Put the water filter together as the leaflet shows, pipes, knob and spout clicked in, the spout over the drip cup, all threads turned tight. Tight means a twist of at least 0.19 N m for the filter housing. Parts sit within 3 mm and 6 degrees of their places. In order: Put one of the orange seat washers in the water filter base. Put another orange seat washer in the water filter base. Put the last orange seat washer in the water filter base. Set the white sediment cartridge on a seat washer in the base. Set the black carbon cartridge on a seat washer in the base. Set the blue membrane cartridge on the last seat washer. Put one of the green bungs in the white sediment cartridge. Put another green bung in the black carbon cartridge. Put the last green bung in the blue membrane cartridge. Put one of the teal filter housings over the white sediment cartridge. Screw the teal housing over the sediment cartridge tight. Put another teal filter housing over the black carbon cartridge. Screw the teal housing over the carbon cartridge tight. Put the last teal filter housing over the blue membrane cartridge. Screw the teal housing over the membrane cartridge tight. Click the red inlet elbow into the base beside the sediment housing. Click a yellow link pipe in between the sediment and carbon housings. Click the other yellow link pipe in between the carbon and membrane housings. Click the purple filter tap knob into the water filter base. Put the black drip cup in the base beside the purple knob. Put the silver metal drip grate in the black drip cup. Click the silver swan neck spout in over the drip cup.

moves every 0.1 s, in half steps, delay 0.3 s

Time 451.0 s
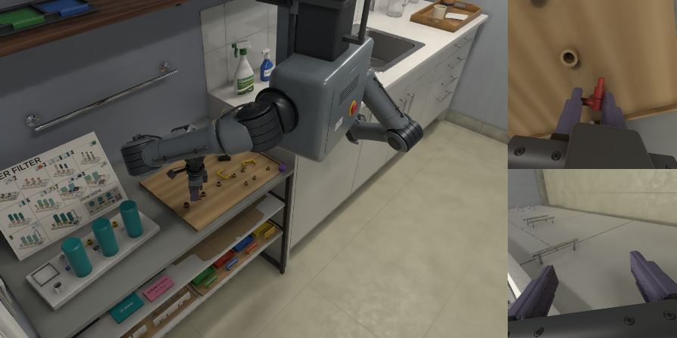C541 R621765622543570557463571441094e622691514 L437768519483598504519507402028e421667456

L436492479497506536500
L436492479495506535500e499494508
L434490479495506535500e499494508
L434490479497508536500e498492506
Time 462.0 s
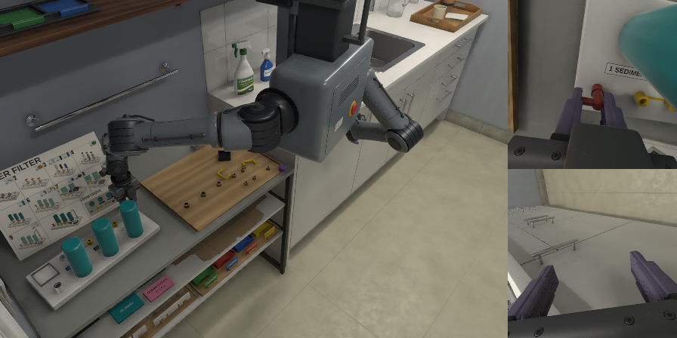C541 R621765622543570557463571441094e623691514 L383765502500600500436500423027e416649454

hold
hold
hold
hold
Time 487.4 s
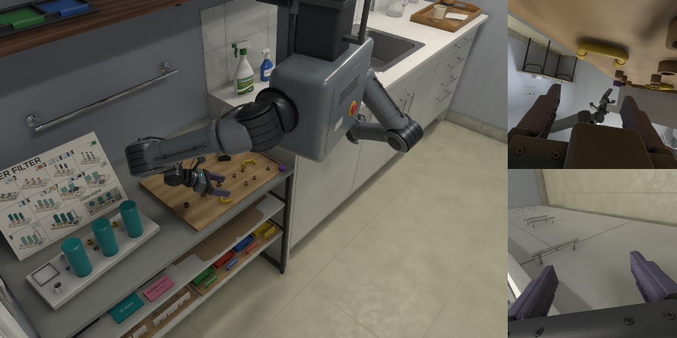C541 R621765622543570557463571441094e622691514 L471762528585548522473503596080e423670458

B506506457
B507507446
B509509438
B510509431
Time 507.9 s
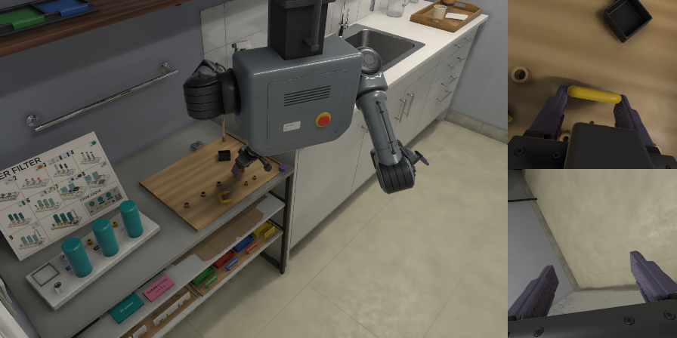C541 R665765551569570520435571475094e601691463 L483770563464587535570500572062e458663564

hold
L502508500
L500516500
L500512498
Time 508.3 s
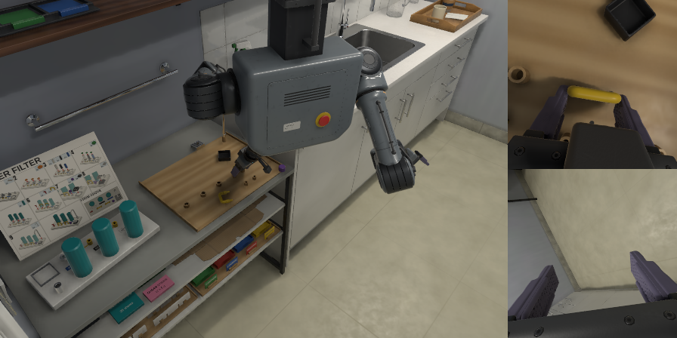C541 R665765551569570520435571475094e601691463 L482771563464587535570500572062e458664564

hold
hold
L500500500
L500500500500500500518
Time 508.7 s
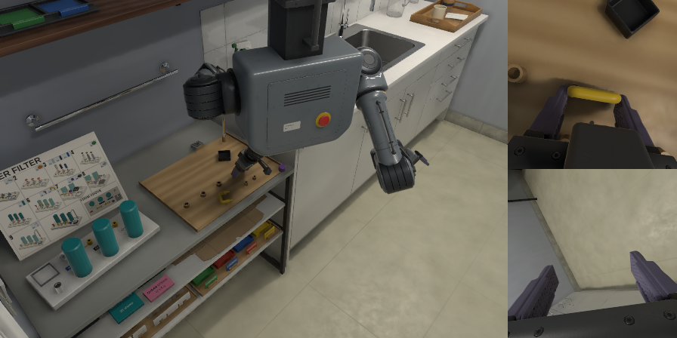C541 R665765551569570520435571475094e601691463 L482774563464587535570500572062e458666563

hold
hold
hold
hold
hold
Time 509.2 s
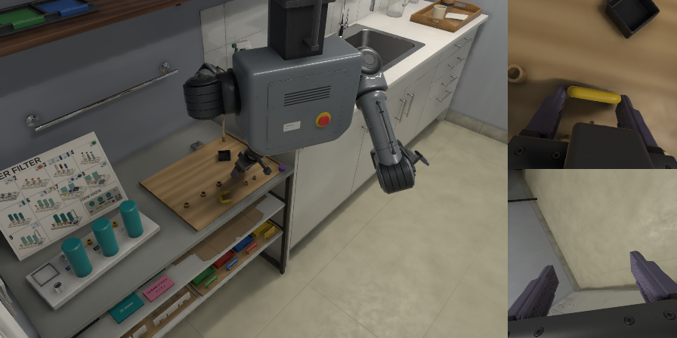C541 R665765551569570520435571475094e601691463 L482774563464587535570500572075e458666563

L500474500500498500500
L500452500500494498495e501462512
L498456500500482494500e503452514
L498474500501472490490e501456512
L498484500501466488500e487470507
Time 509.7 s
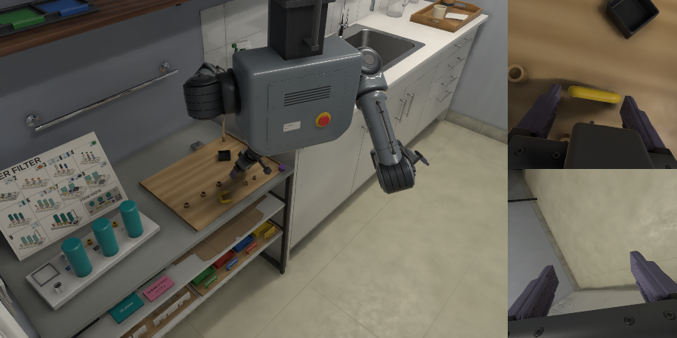C541 R665765551569570520435571474094e601691463 L483771563464587535569500572080e458664564

L498488500499466488496
L498490500499466486500e472482500
L498492498501466486495e486470503
L498494498501466488500e482478501
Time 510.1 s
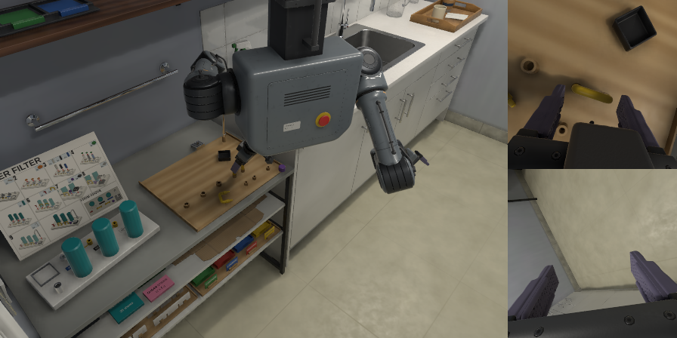C541 R665765551569570521435571475094e601691463 L482765563464589529555495584070e457655566

L500496500499466488496
L498494500499466486500
L498494500501466486495
L498496500501466488500
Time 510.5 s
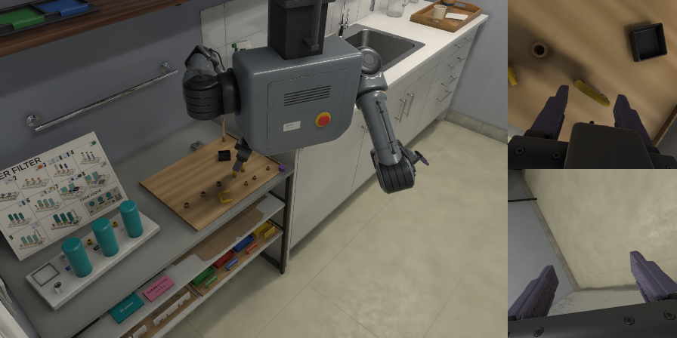C541 R665765551569570520435571475094e601691463 L482763563467592520531491595061e452651566

L500496500501466488496
L500496502501466486500
L498496500499466486495
L498496500499466486500
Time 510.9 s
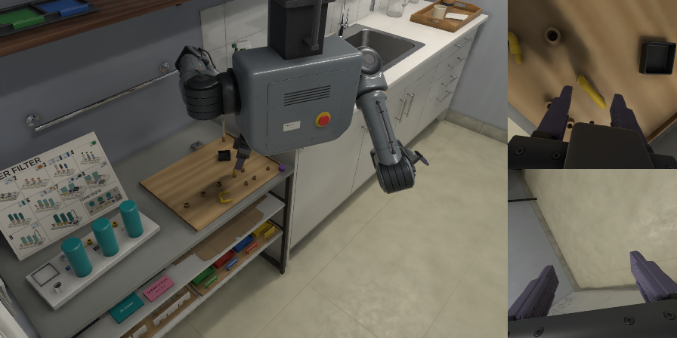C541 R665765551568570521435571474094e601691463 L481762563472595512504489599052e444651565

L500496500501466488496
L502496502501466488500
L502496502499466486495
L500496502499466486500
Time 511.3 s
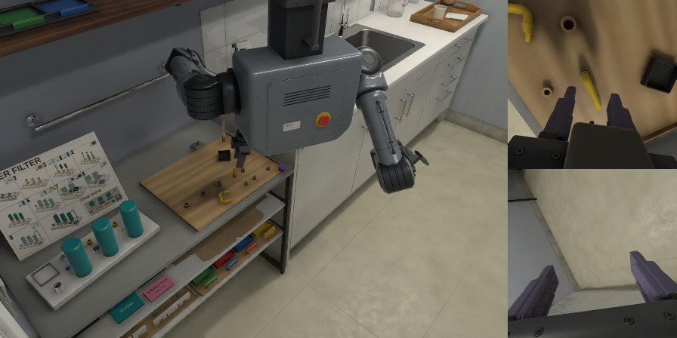C541 R665765551568570521435571474094e601691463 L481761563480598505477490597043e435651562

L498496500501466488496
L500496502501466488500
L500496502501468488500
L500496502501474488500
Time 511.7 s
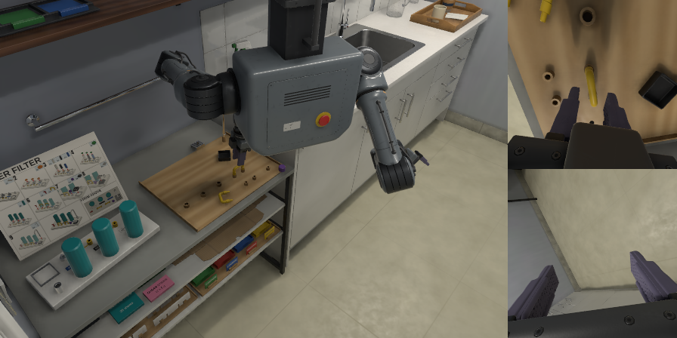C541 R665765551568570521435571475094e601691463 L481760563489599501451494587034e427652559

L500498502499480492500
L502498500500490496500
L502500500500498498497
L500500500500500500500
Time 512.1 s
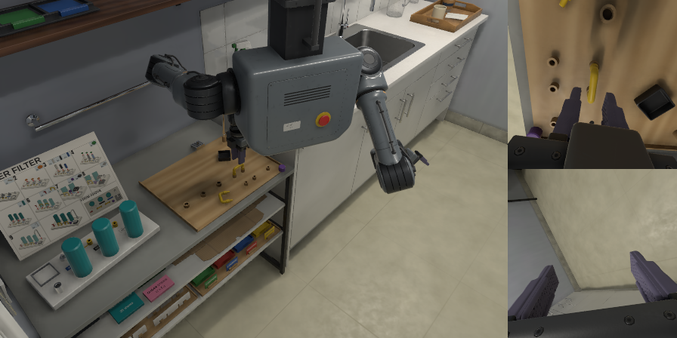C541 R665765551568570521435571475094e601691463 L481759564498600500432499573030e419653554

hold
hold
hold
hold
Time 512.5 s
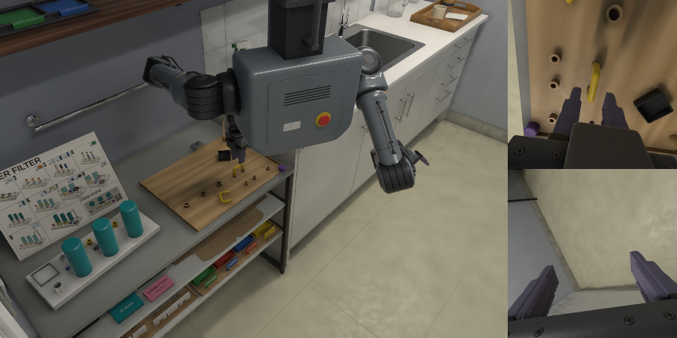C541 R665765551568570520435571474094e601691463 L481759564500600500428500570030e418653553

hold
hold
L500524502
L500548504
L500548502e508524499
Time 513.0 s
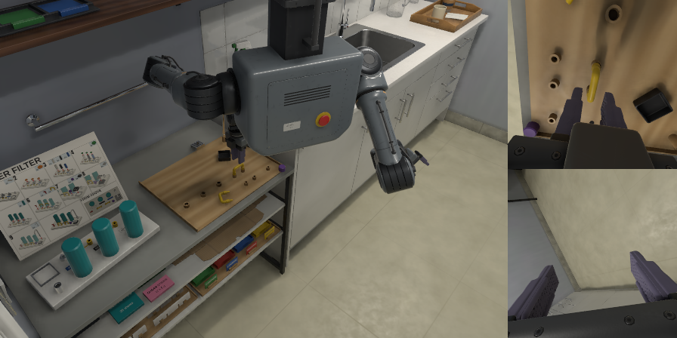C541 R665765551569570520435571475094e601691463 L482758564500600500428500570027e418653553

L500536500e506518500
L500518500e502508500
L500506498
hold
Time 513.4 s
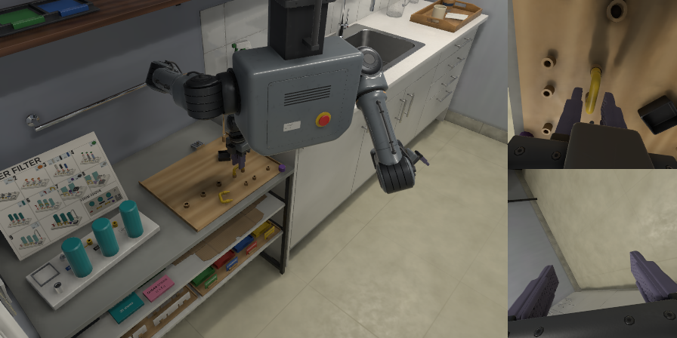C541 R665765551569570520435571474094e601691463 L482767564500600500429500570027e420658553

L500500500502500498473
hold
L498500500500500500500
hold
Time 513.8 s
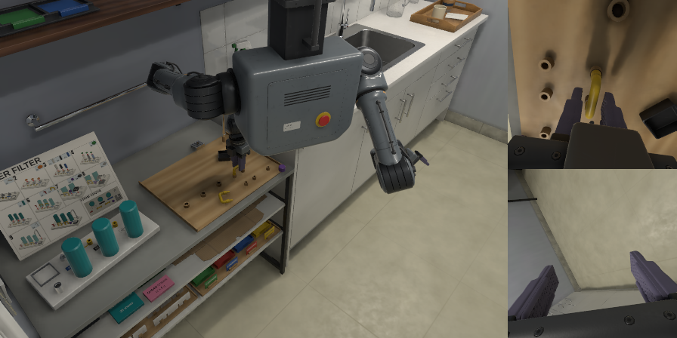C541 R665765551569570520435571475094e601691463 L482769564500600500429500570027e421659553

hold
hold
hold
hold
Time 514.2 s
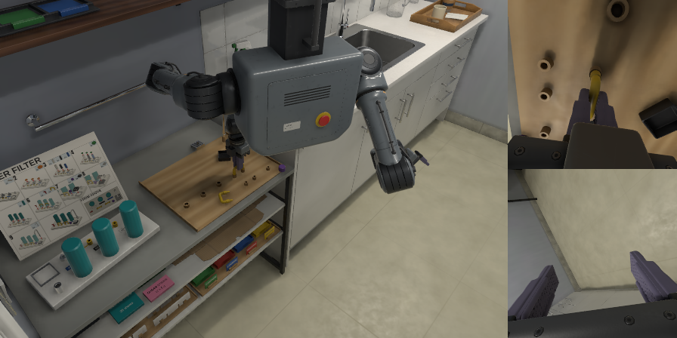C541 R665765551569570520435571475094e601691463 L481769564500600500429500570011e420659553

L500474498
L496450494
L468448479
L438458459
L421472444498498500500
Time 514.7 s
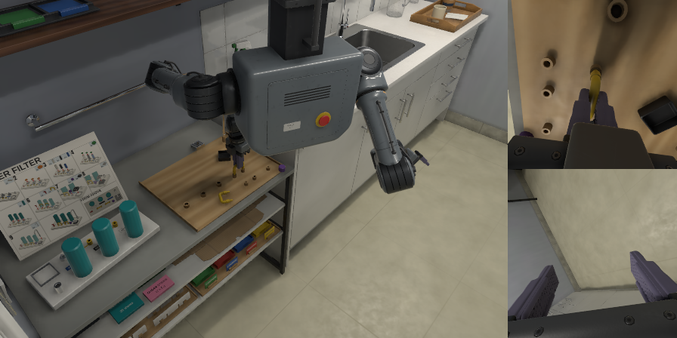C541 R665765551569570520435571475094e601691463 L481765564501600500429500570011e419658553

L417482439
L419486438498498500500
L419486440500498502500e431474419
L417486441500498502500e430484399
